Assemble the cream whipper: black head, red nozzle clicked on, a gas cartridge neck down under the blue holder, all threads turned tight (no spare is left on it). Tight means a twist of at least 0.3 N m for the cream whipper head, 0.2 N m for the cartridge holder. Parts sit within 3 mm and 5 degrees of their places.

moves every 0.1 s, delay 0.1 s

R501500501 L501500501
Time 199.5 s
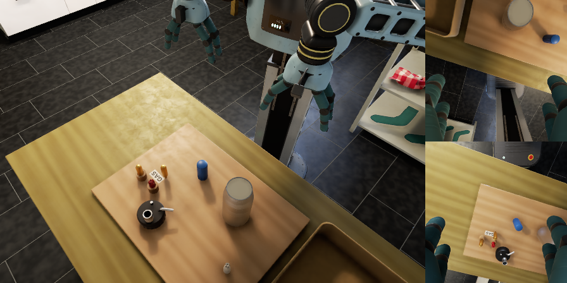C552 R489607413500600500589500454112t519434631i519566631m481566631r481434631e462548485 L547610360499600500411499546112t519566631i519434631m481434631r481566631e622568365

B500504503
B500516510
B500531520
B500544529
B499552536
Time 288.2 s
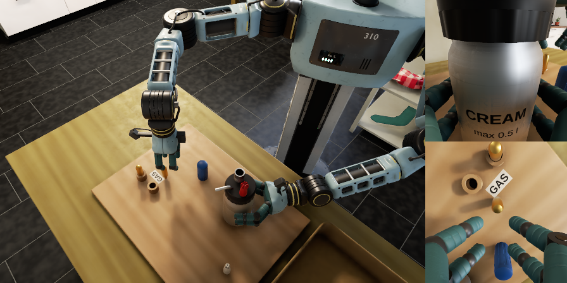C552 R471672369500600500504500600028t519478631i519522631m481522631r481478631e479613445 L519680339401510487487500599070t518542631i519456631m481455631r481542631e642647366

R499501502
hold
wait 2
R501504500
R501510500
R501519500
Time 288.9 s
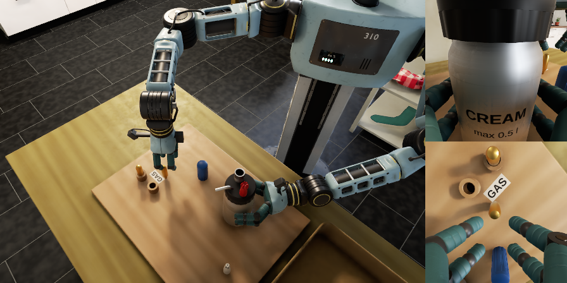C552 R469673370500600500503500600028t519478631i519522631m481522631r481478631e479613446 L519680339401510487487500599070t518542631i519456631m481455631r481542631e642647366

R501526500
R502526500
R502521501
R501513501
hold
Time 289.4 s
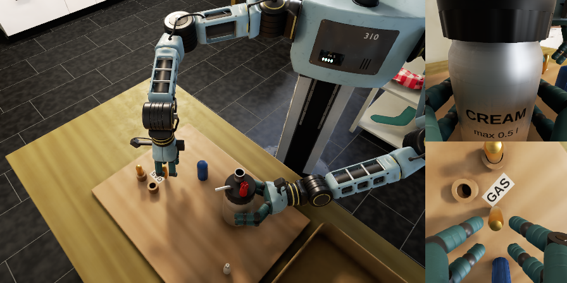C552 R470682370500600500503500600028t519478631i519522631m481522631r481478631e479616445 L519680339401510487487500599070t518542631i519456631m481455631r481542631e642647366

hold
hold
hold
R502499500t500505500i500495500m500495500r500505500
hold
Rt500505500i500495500m500495500r500505500
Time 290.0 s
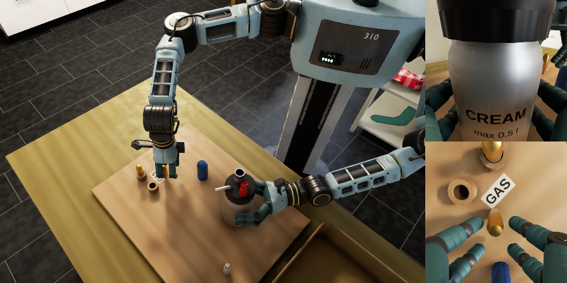C552 R469683370500600500503500600026t519479631i519521631m481521631r481479631e479616445 L519680339401510487487500599070t518542631i519456631m481455631r481542631e642647366

R502498500t500505500i500495500m500495500r500505500
Rt500505500i500495500m500495500r500505500
Rt500502499i500497499m500497499r500503499
Rt500504498i500492497m500494498r500506498
Rt500507496i500487494m500490495r500510495
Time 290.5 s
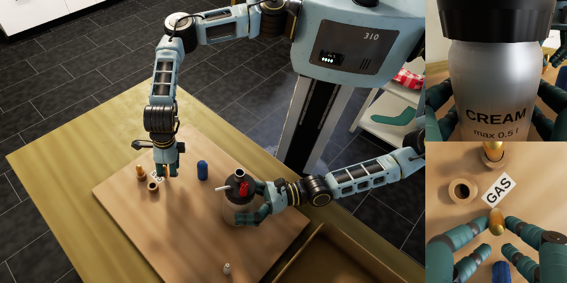C552 R470683370500600500503500600015t519485631i519516632m481514631r481487631e479616445 L519680339401510487487500599070t518542631i519456631m481455631r481542631e642647366

Rt500508497i500487495r500510496
Rt500509497i500486495m500493497
Ri500487495
R501498501
R501493501t500508497
R502485501
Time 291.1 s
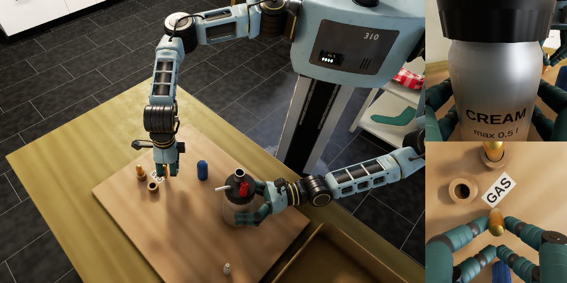C552 R470683370500600500503500600013t519486630i519515631m481507628r481494628e479616445 L519680339401510487487500599070t518542631i519456631m481455631r481542631e642647366

R506471499500498500500
R512457496500494500500
R522447492500488500500
R531441488500481500500
R538440486500475500500
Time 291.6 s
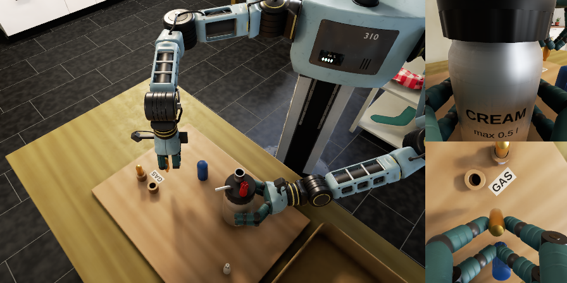C552 R473670368500600500495500600013t519486630i519515631m481506628r481494628e479614445 L519680339401510487487500599070t518542631i519456631m481455631r481542631e642647366

R541439484500471500500
R543440484500468500500
R544441483501467500500
R547444482501466500500
R550447481501466500500
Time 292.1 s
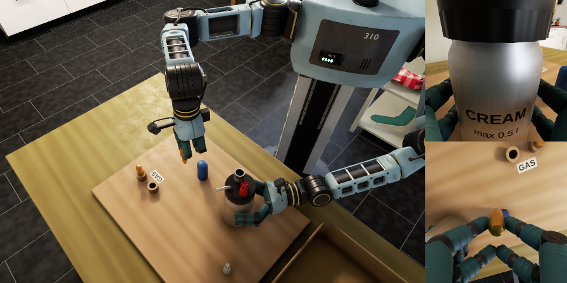C552 R489646361500600499456500590013t519486630i519515631m481506628r481494628e481608437 L519680339401510487487500599070t518542631i519456631m481455631r481542631e642647366

R555454479500467500500e518476465
R558462478500469500500e521474465
R559476477500473500500e523478465
R557488478500478500500
R546499483500484500500
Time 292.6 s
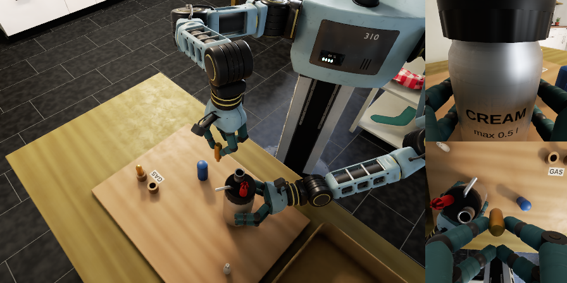C552 R511631353500600500423500564013t519486630i519515631m481506628r481494628e488599424 L519680339401510487487500599070t518542631i519456631m481455631r481542631e642647367

R533504488499490500500
R519504494
hold
R504501500500499500500
hold
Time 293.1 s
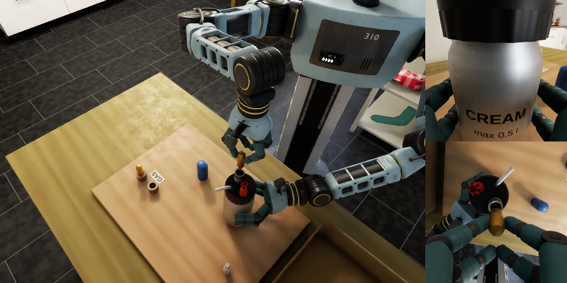C552 R521632348499600499416500554013t519486630i519515631m481506628r481494628e493598417 L519680339401510487487500599070t518542631i519456631m481455631r481542631e642647367

hold
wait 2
R501501500
R501503500501500500500
R502505500
R502506500502500501500
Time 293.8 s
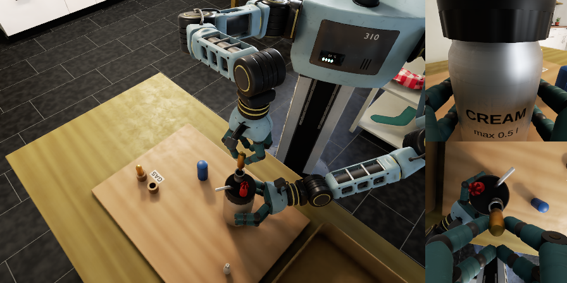C552 R521632348499600500416500554013t519486630i519515631m481506628r481494628e493598416 L519680339401510487487500599070t518542631i519456631m481455631r481542631e642647367

R502506500501500501500
R501506500
R501506501
R501506501
R501507501
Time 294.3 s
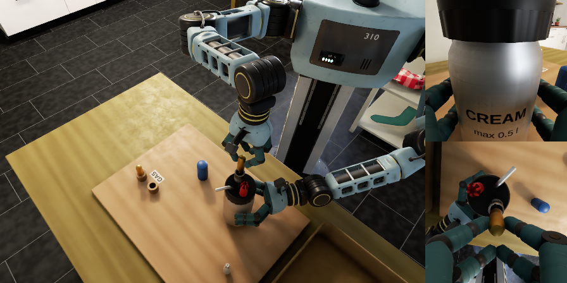C552 R521635348499600501416498554013t519486630i519515631m481506628r481494628e493599416 L519680339401510487487500599070t518542631i519456631m481455631r481542631e642647367

R502507501
R502507501
R502507501
R501507501
R501507501
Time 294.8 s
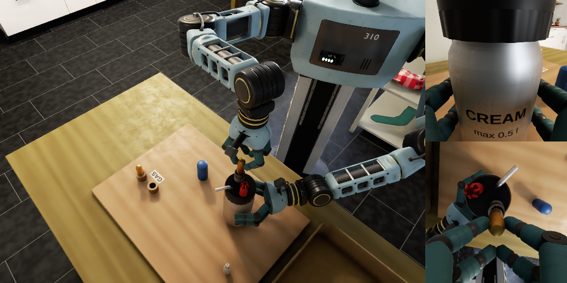C552 R521638348499600501416498554013t519486630i519515631m481506628r481494628e493600416 L519680339401510487487500599070t518542631i519456631m481455631r481542631e642647367

R501507501
R501506501
R501506501
R501505501
R501504501
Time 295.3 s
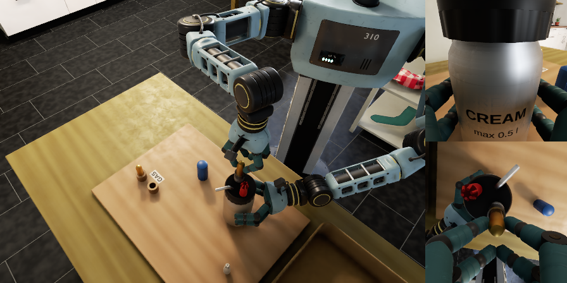C552 R521641348499600501416498554013t519486630i519515631m481506628r481494628e492602416 L519680339401510487487500599070t518542631i519456631m481455631r481542631e642647367

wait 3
Rt500504499i500493498m500498499r500502499
Rt500499500i500499500m500500501r500499500
Rt500498500i500502500m500502500r500498500
R502498501t500496500i500504500m500504500r500496500
R502493501t500492500i500508500m500510501r500490501
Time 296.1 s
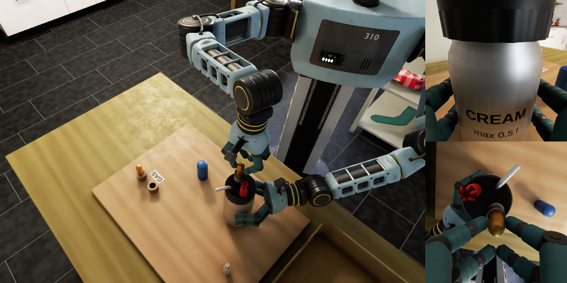C552 R521642348499600501416498554017t519484631i519517631m481508628r481492628e492602416 L519680339401510487487500599070t518542631i519456631m481455631r481542631e642647367

R501485501m500512502r500488502
R496472505500498500500t500496500i500504500m500510502r500490502
R489463511500494500500m500507502r500493502e498481508
R476463523500488500500e489480522
R465474532500482500500m500503501r500497501e482487532
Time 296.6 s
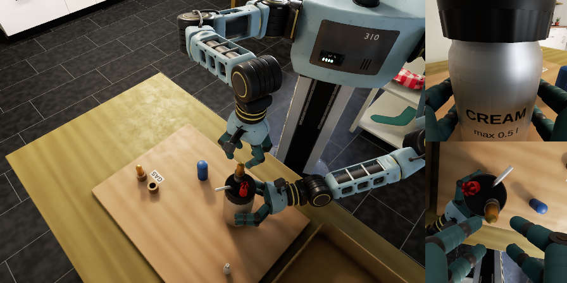C552 R519634350499600501414498551030t519477631i519523631m481521631r481479631e492599417 L519680339401510487487500599070t518542631i519456631m481455631r481542631e642647367

R461500537500476499500
R462526535500472499500
R467548531500469499500
R472559526500468500500
R477565523500468500500
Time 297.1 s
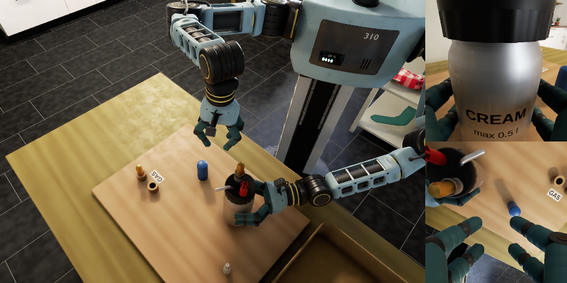C552 R504639362500600500402500519030t519477631i519523631m481523631r481477631e483600432 L519680339401510487487500599070t518542631i519456631m481455631r481542631e642647366

R480566520500470500500
R482564518500473500500
R484558516500478500500
R488546513500484500500
R492532510500490500500
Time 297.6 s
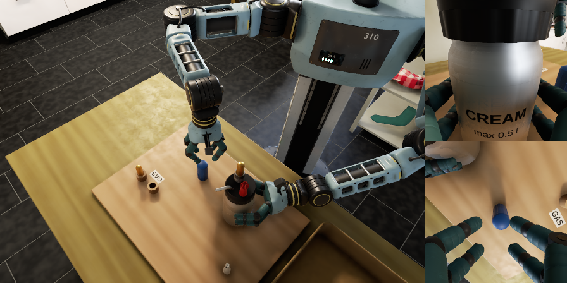C552 R496664369500600500402500482030t519477631i519523631m481523631r481477631e479609443 L519680339401510487487500599070t518542631i519456631m481455631r481542631e642647366

R496518506
hold
hold
hold
hold
R501503500
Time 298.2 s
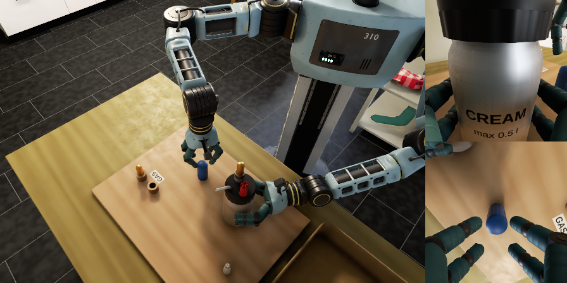C552 R494671371500600500403500475030t519477631i519523631m481523631r481477631e479612446 L519680339401510487487500599070t518542631i519456631m481455631r481542631e642647366

R501508500
R501517500
R501523500
R501523500
R501518500
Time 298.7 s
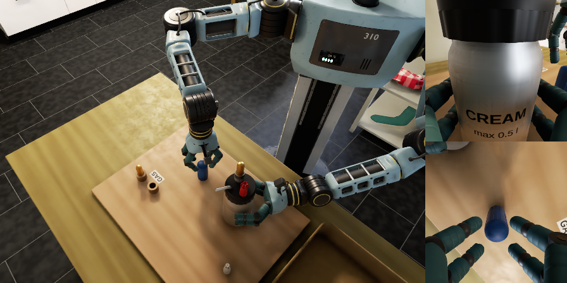C552 R494676371500600500403500475030t519477631i519523631m481523631r481477631e479613446 L519680339401510487487500599070t518542631i519456631m481455631r481542631e642647366

hold
R501505501499500500500
hold
R501500501
hold
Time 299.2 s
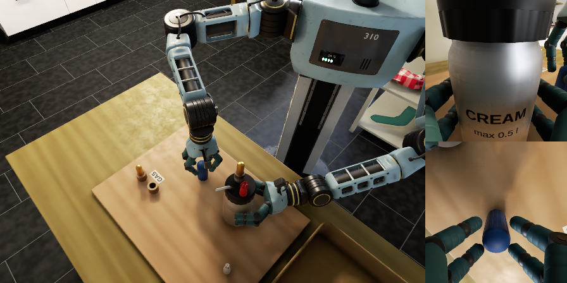C552 R494680371500600500403500475030t519477631i519523631m481523631r481477631e479614445 L519680339401510487487500599070t518542631i519456631m481455631r481542631e642647366

hold
Rt500504500i500495500m500495500r500505500
hold
Rt500504500i500495500m500495500r500505500
Rt500504500i500495500m500495500r500505500
Rt500504500i500495500m500495500r500505500
Rt500504500i500495500m500495500r500505500 Lt501472496i499544489m499543490r499458489
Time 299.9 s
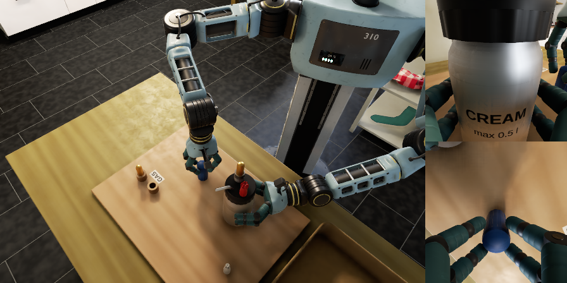C552 R494680371500600500403500475021t519481631i519518631m481518631r481482631e479614445 L519680339401510487487500599070t518542631i519456631m481455631r481542631e642647366

Rt500504500i500495500m500494500r500505500 Li499544489m499543490r499458489
Rt500504500i500495500m500499500r500506500 Li499544489m499543490r499458489
Rt500501500i500497499m500497499r500503499 Li499544489m499543490r499458489
R502498500t500505498i500491496m500490496r500509496 Li499544489m499543490r499458489
R502493500t500508496i500485493m500483493r500514493 Li499544489m499543490r499458489
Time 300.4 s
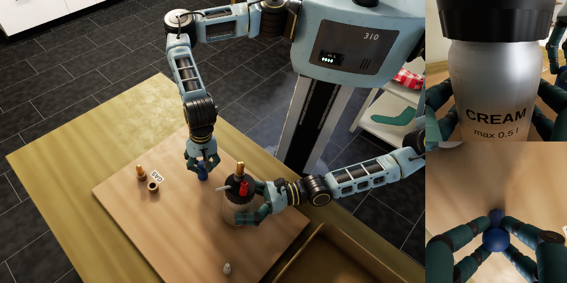C552 R494680371500600500403500475011t519486631i519513632m481514632r481488632e479614445 L519680339401510487487500599070t519542631i519456631m481455631r481543631e642647367

R502485500500498500500t500510495i500484492m500483492r500516492 Li499544489m499543490r499458489
R505470497500493500500t500508496 Li499544489m499543490r499458489
R508456493500486500500 Li499544489m499543490r499458489
R513442488500478500500m500487494 Li499544489m499543490r499458489
R515435485500472500500t499507498i500487494 Li499544489m499543490r499458489
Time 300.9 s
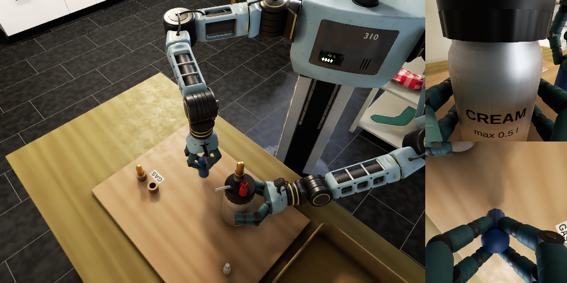C552 R495673370500600500405500470005t519489629i519510630m481509630r481489630e479612445 L519680339401510487487500599070t519542631i519456631m481455631r481543631e642647367

R517431484500466500500 Li499544489m499543490r499458489
R517429484500462501500e508478474 Li499544489m499543490r499458489
R518428483500458501500e511473471 Li499544489m499543490r499458489
R518428483501456501500e514473468
R519429482501456500500e517472467
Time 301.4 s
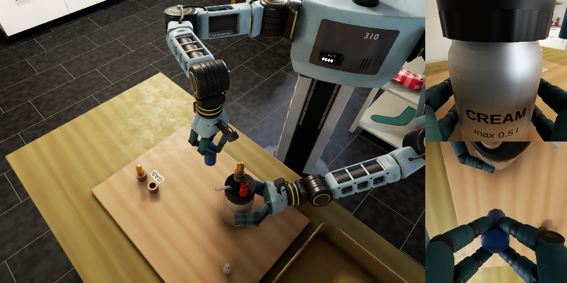C552 R501646364500600499428500431005t519489630i519510630m481509630r481489630e481605437 L519680339401510487487500599070t519542631i519456631m481455631r481543631e642647367

R521430481501457500500e521465468
R525434476500459500500e527457468
R528441472500461500500e533454467
R532463467499466500500e534465466
R533487466499472501500
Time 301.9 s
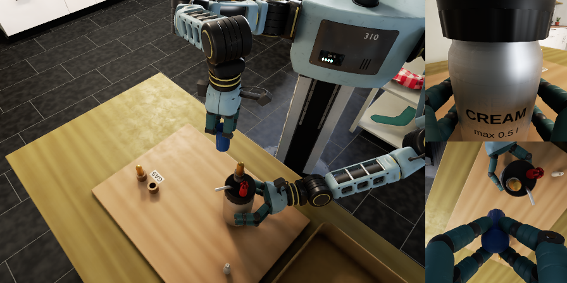C552 R508622356501600500473501404005t519489630i519510630m481509630r481489630e490591424 L519680339401510487487500599070t519542631i519456631m481455631r481543631e642648367

R527506472499480501500
R519513481499487501500
R511511490
hold
hold
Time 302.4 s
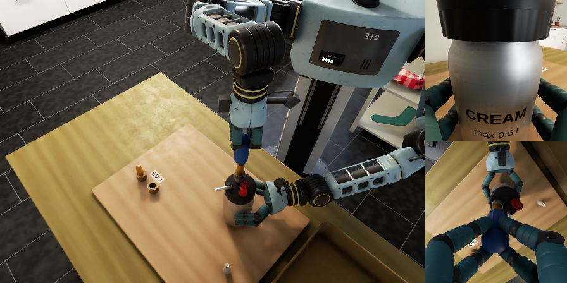C552 R518618345500600500505500400005t519489630i519510630m481509630r481489630e498587415 L519680339401510487487500599070t519542631i519456631m481455631r481543631e642648367

hold
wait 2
R502501501501497500500
R502503501501494500500
R502505500501492501500
R502507500501491501500
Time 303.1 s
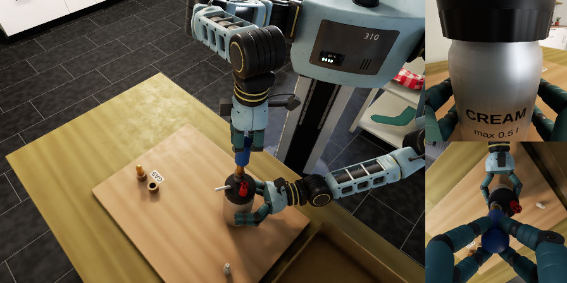C552 R519620344500600500508500400005t519489630i519510630m481509630r481489630e498587414 L519680339401510487487500599070t519542631i519456631m481455631r481543631e642648367

R502507500
R502507501
R502507501
R502507501
R502507501
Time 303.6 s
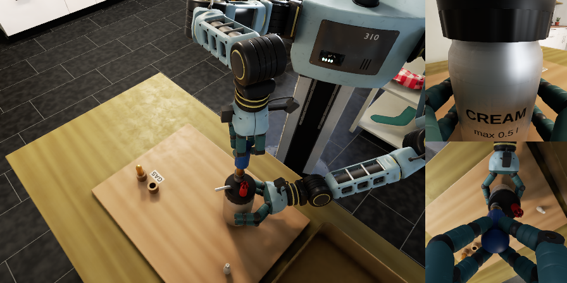C552 R519623344499600501516501401005t519489630i519510630m481509630r481489630e498588414 L519680339401510487487500599070t519542631i519456631m481455631r481543631e642648367

R501507501
R501507501
R501507501
R502507501
R502507501
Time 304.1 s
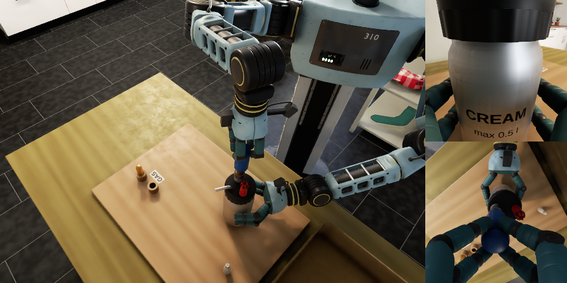C552 R519626344499600501516501401005t519489630i519510630m481509630r481489630e497590414 L519680339401510487487500599070t519542631i519456631m481455631r481543631e642648367

R502508501
R502507500
R502507500
R502507500
R501507501
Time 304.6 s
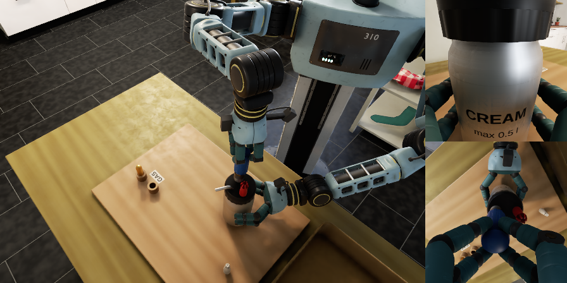C552 R519629344499600501516501401005t519489630i519510630m481509630r481489630e496591414 L519680339401510487487500599070t519542631i519456631m481455631r481543631e642648367

R501507501
R501507501
R502507501
R502507501
R502507501
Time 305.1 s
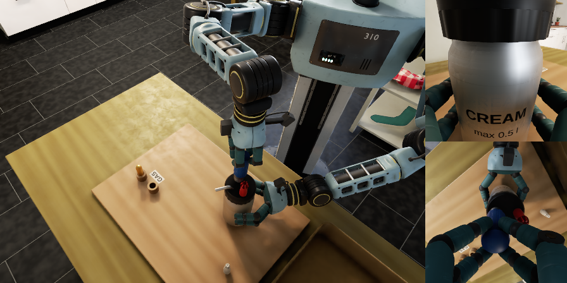C552 R519632344499600501516501401005t519489630i519510630m481509630r481489630e496592415 L519680339401510487487500599070t519542631i519456631m481455631r481543631e642648367

R502507501t499508496
R502507501
R502507501
R502507501
R502507501
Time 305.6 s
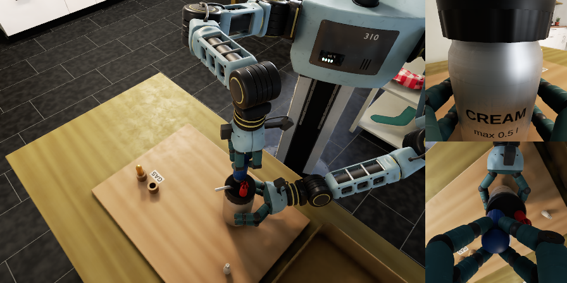C552 R519635344499600501516501401005t519489629i519510630m481509630r481490630e495594415 L519680339401510487487500599070t519542631i519456631m481455631r481543631e642647367

R502506501
R502504501
R502499501
hold
R502499500
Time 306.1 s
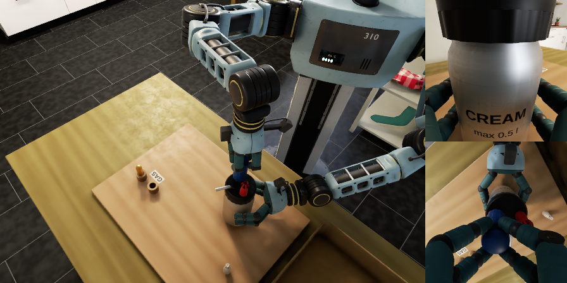C552 R519636344499600501516501401005t519489629i519510630m481509630r481490630e495594415 L519680339401510487487500599070t519542631i519456631m481455631r481543631e642647367

hold
hold
hold
R502500501500506500500
R502500501500515500500t500509496i500485493m500485492r500516492
R502501501500529500500m500484492r500517492
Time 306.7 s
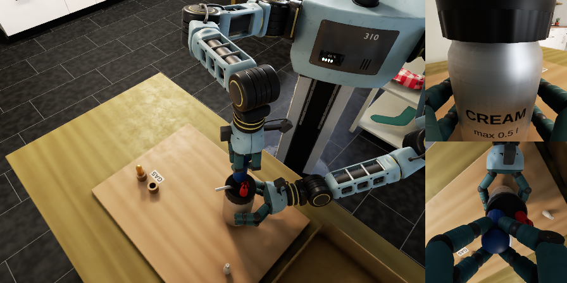C552 R519636344499600501515501401005t519489629i519510630m481509630r481490630e495594415 L519680339401510487487500599070t519542631i519456631m481455631r481543631e642647366

R502501501500544500500
R501500500500558500500
R501500500500569500500
R501500501500575500500e501496500
R501500501500578500500
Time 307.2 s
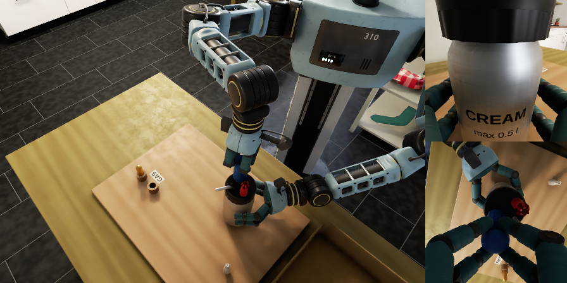C552 R519636344500600502448501414005t519489629i519510630m481509630r481490630e495594415 L519680339401510487487500599070t519542631i519456631m481455631r481543631e642647366

R501501502500579500500
R502500502500579500500
R502500501500579500500
R502500501500579500500e500495502
R502500501500579499500
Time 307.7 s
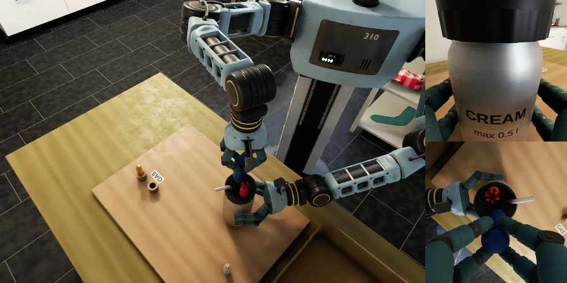C552 R518637344501600501400501504004t519490629i519510630m481509630r481490630e495593416 L519680339401510487487500599070t519542631i519456631m481455631r481543631e642647366

R502500502500579499500
R502500501500579500500
R502500501500579500500
R503500501500579500500e502493501
R503500501500579500500
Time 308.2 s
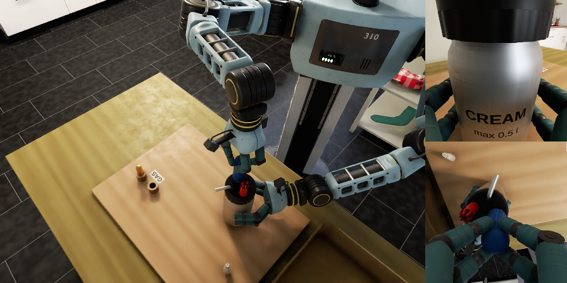C552 R519637344502600499456502590004t519490629i519510630m481509630r481490630e494591417 L519680339401510487487500599070t519542631i519456631m481455631r481543631e642647366

R503500501500579500500
R502500501500580500500
R502500500500580500500
R502500500500579500500e504492500
R503500500500579500500
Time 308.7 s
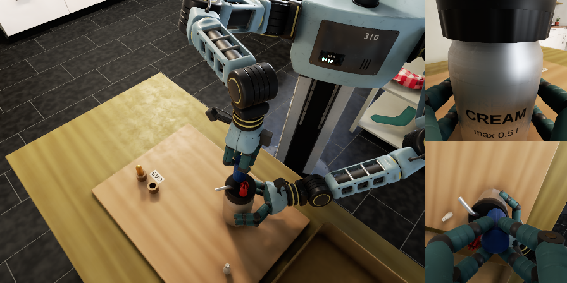C552 R519637344500600498558502581004t520490629i519510630m481509630r481490630e495588418 L519680339401510487487500599070t519542631i519456631m481455631r481543631e642647366

R502500500500579500500
R502500500500579500500
R502500500500579500500
R502500500500579500500e506492498
R502500500500577500500
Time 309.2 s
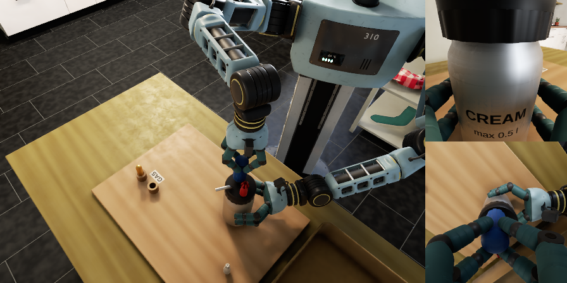C552 R519637344498600499599501488004t520490629i519510630m481509630r481490630e496585418 L519680339401510487487500599070t519542631i519456631m481455631r481543631e642647366

R501500501500567500500
R501500501500552500500
R501500501500533500500
hold
R502500501500507500500
